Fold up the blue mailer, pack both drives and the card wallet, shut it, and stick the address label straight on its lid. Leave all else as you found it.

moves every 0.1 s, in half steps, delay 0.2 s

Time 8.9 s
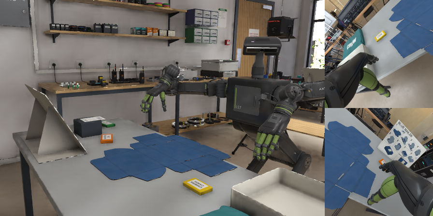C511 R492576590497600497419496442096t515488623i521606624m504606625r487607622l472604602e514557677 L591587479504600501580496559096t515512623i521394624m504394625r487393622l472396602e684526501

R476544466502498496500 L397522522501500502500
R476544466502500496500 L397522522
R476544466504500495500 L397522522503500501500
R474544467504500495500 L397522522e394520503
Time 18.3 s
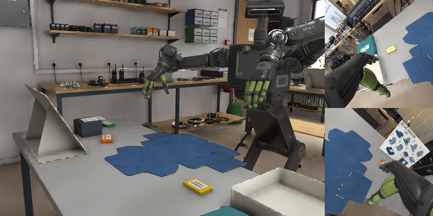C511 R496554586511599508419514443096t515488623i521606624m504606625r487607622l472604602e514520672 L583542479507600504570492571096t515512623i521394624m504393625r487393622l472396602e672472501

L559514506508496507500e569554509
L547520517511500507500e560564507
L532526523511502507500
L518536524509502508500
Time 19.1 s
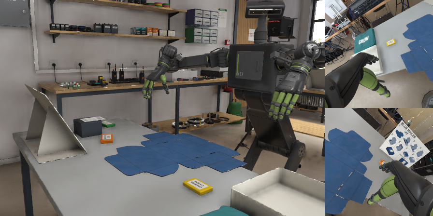C511 R496554586511599508419514443096t515488623i521606624m504606625r487607622l472604602e514520671 L603552481496599516568491573096t515512623i521394624m504393625r487393622l472396602e698501503

L448532542497514506500e464580486
L441528550496516505500e450574485
L434514554494518506500e440562484
L431506556492518507500e438552485
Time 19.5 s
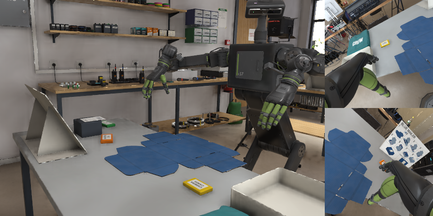C511 R496554586511599508419514443096t515488623i521606624m504606625r487607622l472604602e514519672 L595562488492598516573494569096t515512623i521394624m504393625r487393622l472396602e693519501

L433500557491518508500e439540486
L437494555491518508500e437530487
L442488552488518507500e440522488
L450486549488516507500e444514491
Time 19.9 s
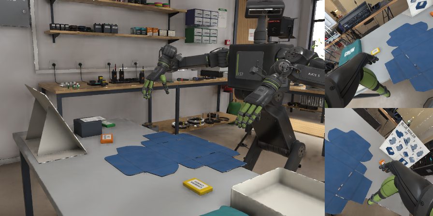C511 R496554586511599508419514443096t515488623i521606624m504606625r487607622l472604602e514519672 L580564499490599512581501558096t515512623i521394624m504393625r487393622l472396602e680531497

L459486544490514506500e448506493
L465486536491512505500e456506495
L473486529493510504500e461502497
L481490523492508502500e473502497
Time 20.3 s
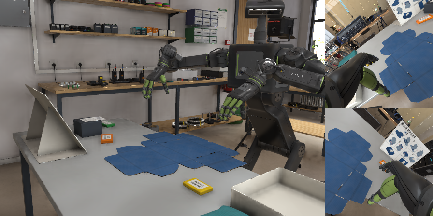C511 R496554586511599508419514443096t515488623i521606624m504606625r487607622l472604602e514519672 L568562510486599505588510547096t515512623i521394624m504393625r487393622l472396602e668534495

L488492516495506503500e483500498
hold
hold
L501498502500500500500
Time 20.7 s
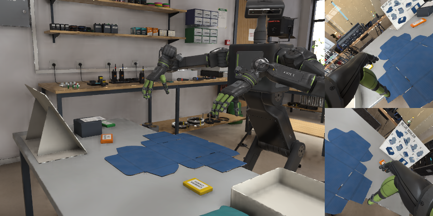C511 R496554586511599508419514443096t515488623i521606624m504606625r487607622l472604602e514519672 L563560514484599501590514541096t515512623i521394624m504393625r487393622l472396602e662535495

L501498502
hold
R506506494500492500500 L508508509499504505500t500489501i500511501m500512500r500512500l500509504
R518520483498478501500 L516524523495512519500m500513500
R526528473498468501500 L518536536493518527500t500486501i500513500m500512500r500511500l500507503
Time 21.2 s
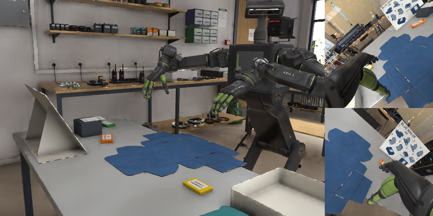C511 R496554586511599508419514443096t515488623i521606624m504606625r487607622l472604602e514519672 L563560515484599501590514541096t515512623i521394624m504393625r487393622l472396602e661535495

R529530470498464501500 L516540544492520530500t500488500i500511500m500512500r500512500l501507503
R527532471498462501500 L512542546494520529500t500487500i500512500m500512500r500512500l501514503
R525532472496462500500 L511544547494520529500t500489500i500506500m500512500r500512500
R525532472496464500500 L511546551492520530500t500489500i500506500m500502500r500506500l500507501
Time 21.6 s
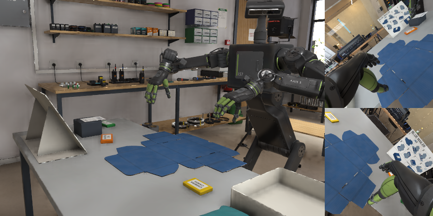C511 R500560581509599510433513427096t515488623i521606624m504606625r487607622l472604602e514522670 L565567521467595499590532529072t515497625i521410625m504409625r488408622l472406607e673538498

R525532472498464501500 L516548553492518530500t500498500i500504500m500503500r500503500l500502500
R527532471498464501500 L523554556492518530500t501490499i500508500m500504500r500501500
R525530472497466502500 L531558558491520528500t502475494i500515498m500510498
R525530474497468502500 L536558558493518527500t500502500i500499500m500501500
